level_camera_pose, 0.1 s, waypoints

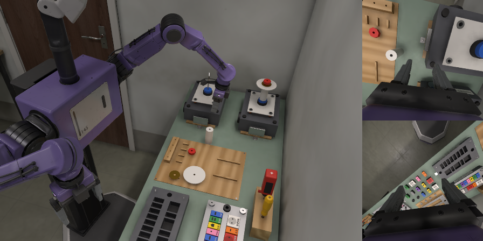R -263 719 454, 0 100 0, 71 0 71, 94. L 179 940 1167, -14 99 5, 28 -1 96, 54. Base. Camera 1092, 1 66 75, 100 -1 0
R434680363500600500571500571094 L545735542486599505528499596054 B500500500

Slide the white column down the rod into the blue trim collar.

R434680363500600500570500571094 L540739525496600501527500596054
